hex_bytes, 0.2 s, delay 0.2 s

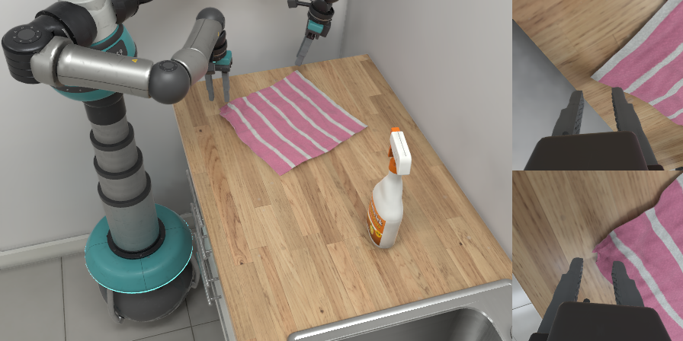R -94 986 1201, 5 100 0, 99 -5 -16, 30. L 132 987 1381, -30 95 0, -16 -5 -99, 29. Camera 1043, 0 73 69, 100 -1 0

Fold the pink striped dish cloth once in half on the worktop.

7F17FA8C28008008009EA8268118CA800800800A20
